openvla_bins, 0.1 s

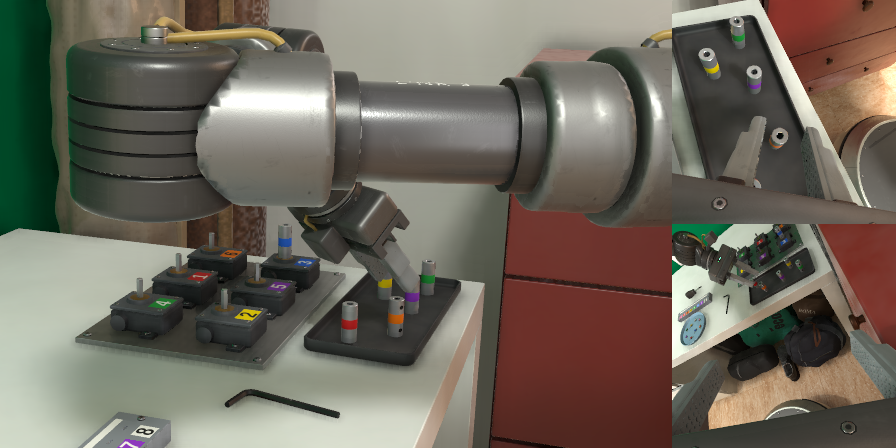R 511 -160 955, -83 52 20, 29 11 95, 110. L 57 49 972, 50 61 61, 64 22 -73, 32. Camera 1098, 3 -96 -26

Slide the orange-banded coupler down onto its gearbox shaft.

128 128 128 128 128 128 255 128 130 129 128 128 128 75
